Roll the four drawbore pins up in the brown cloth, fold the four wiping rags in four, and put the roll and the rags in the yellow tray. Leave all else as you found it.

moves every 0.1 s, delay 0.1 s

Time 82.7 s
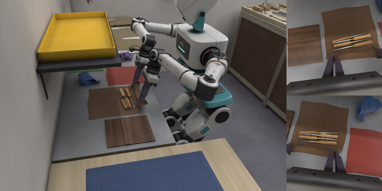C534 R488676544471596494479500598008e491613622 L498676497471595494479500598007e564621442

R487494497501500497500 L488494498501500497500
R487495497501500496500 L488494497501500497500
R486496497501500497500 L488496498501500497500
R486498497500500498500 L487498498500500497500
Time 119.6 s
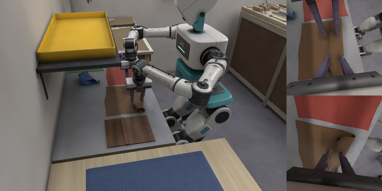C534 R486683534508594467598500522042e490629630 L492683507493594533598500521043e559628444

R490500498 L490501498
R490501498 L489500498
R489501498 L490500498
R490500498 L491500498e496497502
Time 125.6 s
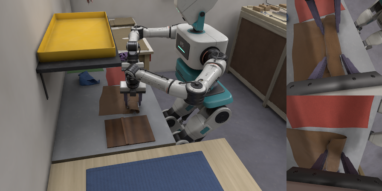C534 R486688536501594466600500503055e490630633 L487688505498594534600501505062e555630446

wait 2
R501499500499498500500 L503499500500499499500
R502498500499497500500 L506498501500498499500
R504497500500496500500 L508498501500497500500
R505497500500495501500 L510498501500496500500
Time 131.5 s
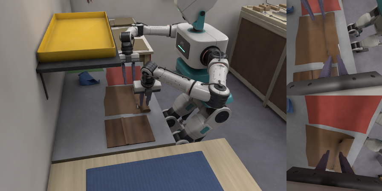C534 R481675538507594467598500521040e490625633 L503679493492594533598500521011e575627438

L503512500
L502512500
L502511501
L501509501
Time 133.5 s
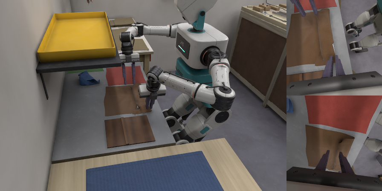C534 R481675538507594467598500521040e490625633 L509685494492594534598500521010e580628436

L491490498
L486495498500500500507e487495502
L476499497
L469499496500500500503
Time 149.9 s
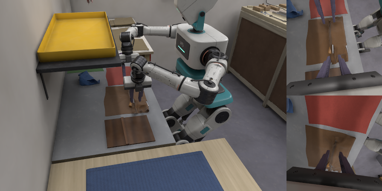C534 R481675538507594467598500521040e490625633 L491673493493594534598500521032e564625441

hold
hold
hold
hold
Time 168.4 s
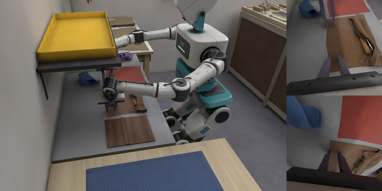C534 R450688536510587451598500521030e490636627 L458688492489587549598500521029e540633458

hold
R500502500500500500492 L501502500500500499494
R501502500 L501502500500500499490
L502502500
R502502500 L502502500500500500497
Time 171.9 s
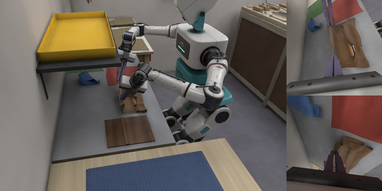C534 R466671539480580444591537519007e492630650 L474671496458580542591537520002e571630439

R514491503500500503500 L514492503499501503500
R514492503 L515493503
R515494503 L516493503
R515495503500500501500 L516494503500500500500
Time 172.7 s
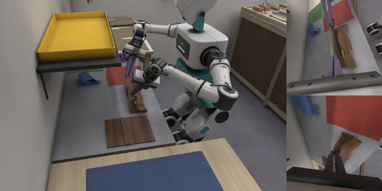C534 R479664542475579444589542519007e493626654 L488665499454579541589542519002e583627436

R508499502 L509499502
R504500501 L504500501
hold
R500500500
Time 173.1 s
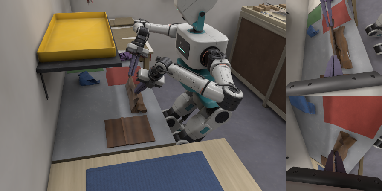C534 R483664543475579444589542519007e494625655 L492664500454579541589542519002e587627435

hold
R500500500500500501500
hold
hold
hold
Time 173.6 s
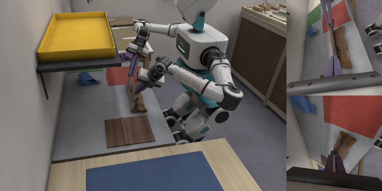C534 R483664543474579444589542519007e494625655 L492664500454579541589542519002e587627435

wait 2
R504500501 L504500500
R508500502 L509500501
R511501503 L512501502500500501500
R513502503500500501500 L514502502
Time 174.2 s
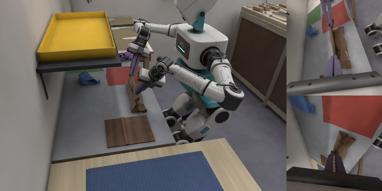C534 R484664543474579444589542519007e494625655 L494664500454579541589542519002e588627435

R514503503 L514503502
R514503504 L514503503500500501500
R513504504 L513504503
R513506503500500501500 L513505502
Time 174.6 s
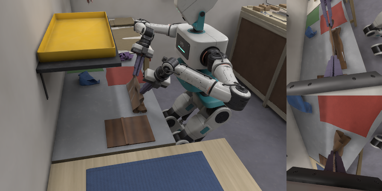C534 R490665545474578443588543518007e494625656 L500665501453578541588544519002e595627435

R513508503 L512507502
R512509503 L512510502
R511511503 L511512502
R510512502 L510512501
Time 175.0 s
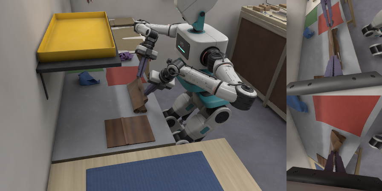C534 R496668546473578443588544518007e494627656 L505668502452578541588544519002e601626435

R508513502 L509512501
R507513502 L507513501
R506514502 L506514501
R505514501 L505514501
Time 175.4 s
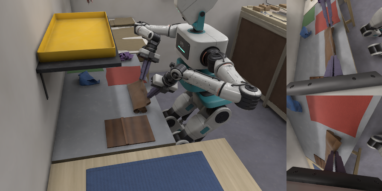C534 R500673547473578443588544518007e494630656 L509673503452578541588544519002e605626436

R503514501500500499500 L503514500
R502515501 L502515500500500499500
R500516501501500499500 L501515500500500498500
R499515500501500498500 L500515499500500498500
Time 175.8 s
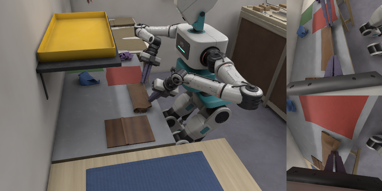C534 R501680547474578443588543518007e495634656 L511680503453578541588543519002e606627436

R499511500500500498500e501501503 L499512499500500498500
R499508501500500498500e501499503 L499508500
Re501501501
R500502500 L500501499
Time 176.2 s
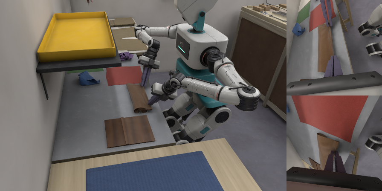C534 R501685547476579443589541519007e495636657 L510685503455579542589541519002e604628436

R500500500
hold
hold
R502501501502500499500 L501501500499499499500
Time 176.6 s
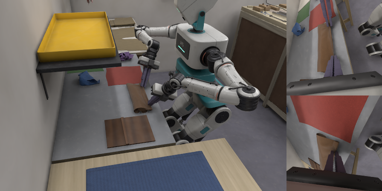C534 R501685547476579444590540519007e495636657 L510686503455579542589541519002e604627436

R503503501503501499500 L503503500498499497500
R503503501503501499500 L504503500498499497500
R503503501502501498500 L504502500499499498500
R502502501 L503502500
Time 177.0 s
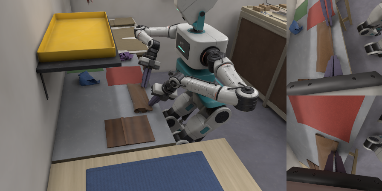C534 R502686547477581447590538519007e495636655 L512687504457581539590538519002e603628435

L501501500499500499500
hold
R500500501501500500500
hold
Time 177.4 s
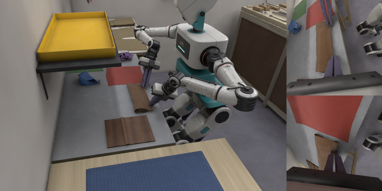C534 R502687548478582447591537519007e494636655 L512687504458582539591537519002e603628435

R500500500
R500500500500500500505 L500500500500500500505
hold
R501500501 L501500500
hold
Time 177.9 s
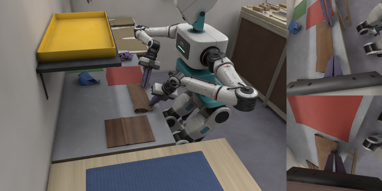C534 R502687547478582447591537519007e494636654 L512687504458582539591537519003e603628435

R501500500500500500507 L501500500500500500510
R501499500 L501499500
R502500500500500500507 L501499500500500500510
R502498500 L501498501
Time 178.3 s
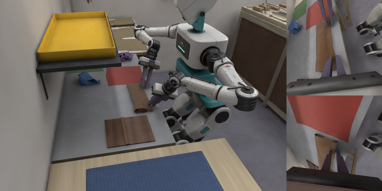C534 R502686548477582447591537519019e494636655 L512687504458582539591538519014e603628435

R503498500500500499504 L502498501500500499505
R502496500501500498500 L502495501500500498500
R501493500502500497500 L501493501500500497500
R502490499503500496500 L501491502500499495500
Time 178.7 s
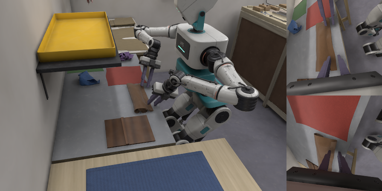C534 R503686548478582447591537519029e494635654 L513686504459582539591537519028e603628435

R502488498503501494500 L501489503499499493503
R502490497504501493500 L501490503499499492500
R501494497505501492504 L501494503499499490500e475498499
R501497496506501490500 L500497503498500488500
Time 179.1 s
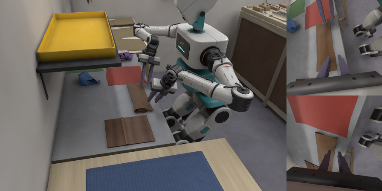C534 R504681547484586451594529520029e493631651 L514681505465586538594529520031e596628435

R499499496507500489505 L497498502498500488503
R498499495507500489500 L496500502498499487500
R497499495507501490500 L495500502498499488500
R497500495505501492500 L495500502499500490500
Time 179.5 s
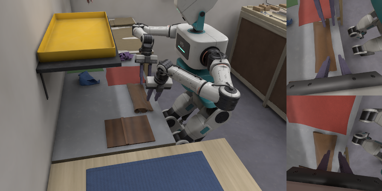C534 R504680545499592461597510521034e491629644 L513680506483592535597510521034e583628436

R498500496503500494500 L497500502499500493500
L498500501
R499500500
hold
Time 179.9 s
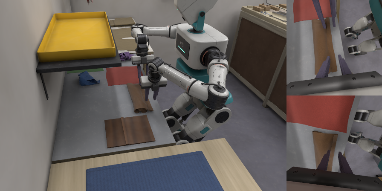C534 R503680544508594467598500521034e490629640 L511680507493594533598500521034e574628438

hold
R499503500 L499503500
R498507500 L497507499
R497509499 L496509499
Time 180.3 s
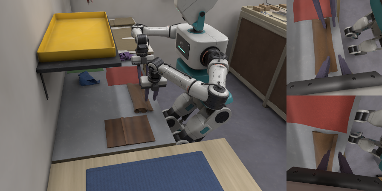C534 R503680544507594466598500521034e490629640 L511680507493594533598500521034e574628438

R497510499 L497510499
R499509500 L498509500
R499508500 L499508500
R500507500 L500507500
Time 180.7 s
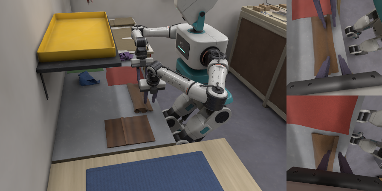C534 R502685544507594466598500521034e491631640 L510685506493594533598500521034e574630438

R501506500 L501506500
R504505501 L503504501
R506504502 L505503501
R507502502 L507503501
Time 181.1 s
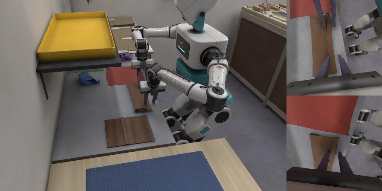C534 R502687544507594466598500521034e491633641 L510687506493594533598500521034e574630438

R508501501 L509502502
R510501502 L511501502
R511500502 L511500502
R512500503 L513500503
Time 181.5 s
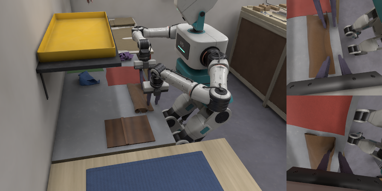C534 R507688545507594466598500521034e491633641 L515688507493594533598500521035e577630437

R514500503 L514500503
R514501503e500496499 L514500503
R513501503 L513501503
R511500502 L511501503
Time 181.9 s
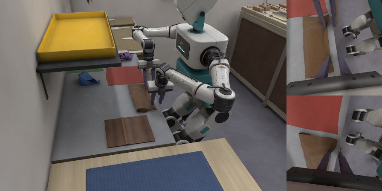C534 R512688546507594466598500521034e491633641 L521688509492594533598501521035e581630436

R509500502 L509500502
R506499501 L507499501
R504496500 L505496501
R503491499 L502491502
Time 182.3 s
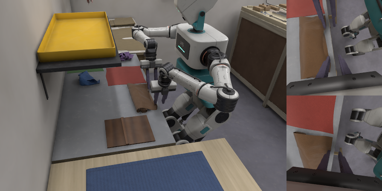C534 R516688547507594466598500521034e491632641 L524688509493594533598500521034e584630436

R501487498500500500511 L500487502500500500511
R498485497 L497485502
R493485495501500500522 L492485501500500499521
R488485492 L486485500
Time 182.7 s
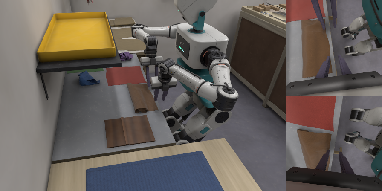C534 R516683546507594466598500521040e490629640 L524683510492594533598501521034e583628436

R484485491500500500504 L482485500500500500507
R485487492 L484487500
R489491494 L488491499
R494495496 L493496499
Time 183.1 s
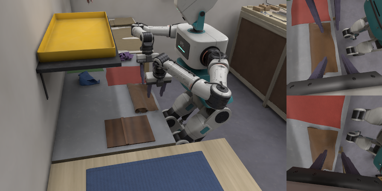C534 R510676542507594467598500521060e490626637 L517676510493594533598500521060e576627437

hold
hold
hold
R490500497500500500507 L490500500500500500507
R480500493500500500521 L479500499500500500521e485497504
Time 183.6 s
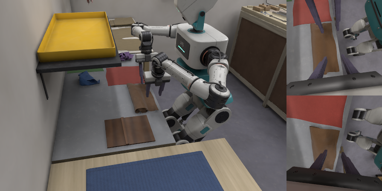C534 R509675541507594467598500521060e490626636 L516675510493594533598500521060e575627438

R471500490 L470500498
R467500489500500500534 L466499497500500500522
R469500490 L468500498
R475500492499500500523 L474500498500500501506
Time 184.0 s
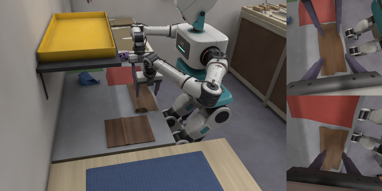C534 R497675538507594467598500521077e490626633 L504675509493594533598499521094e566627441

R484500495 L484501498
R492501497 L492502499
R496505498 L496505500
R497509499 L498508500
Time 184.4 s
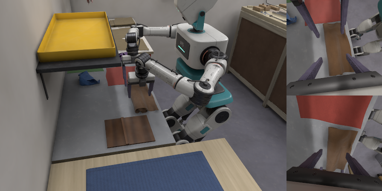C534 R489675535508594467598499521100e490626631 L496676508493594534598500521100e561627443

R498512500 L498512499
R499515500 L498515499
R499518500 L499518500
R499519500 L500519500
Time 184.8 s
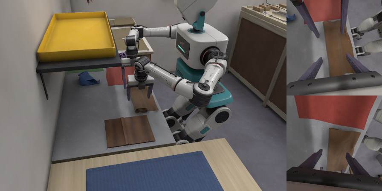C534 R488680535508594466598500521100e490629631 L495681508493594534598500521100e561629443

R500516500 L500516500
R500511500 L500511500
R500506500 L500505500
L500502500
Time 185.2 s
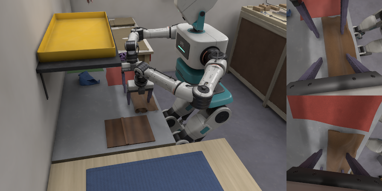C534 R488687535508594466598500521100e490633632 L495687508493594533598500521100e561632443

hold
hold
R500500500500500500496 L500500500500500500496
hold
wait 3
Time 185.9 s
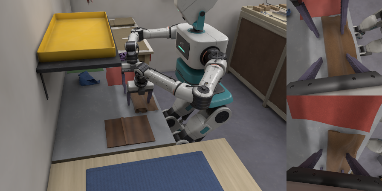C534 R488688535508594466598500521100e490633632 L495688508493594533598500521100e561632443

R500500500500500500496 L500500500500500500496
hold
hold
R500500500500500500496 L500500500500500500496
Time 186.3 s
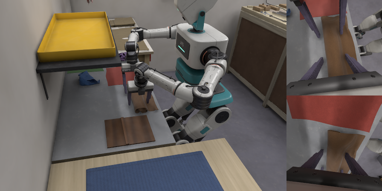C534 R488688535508594466598500521092e490633632 L495688508493594533598500521092e561632443

hold
R500500500500500500496 L500500500500500500496
hold
R500500500500500500496 L500500500500500500496
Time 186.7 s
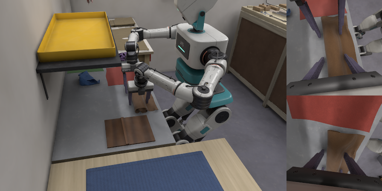C534 R488688535508594466598500521084e490633632 L495688508493594533598500521084e561632443

hold
R500500500500500500496 L500500500500500500496
hold
R500500500500500500496 L500500500500500500496
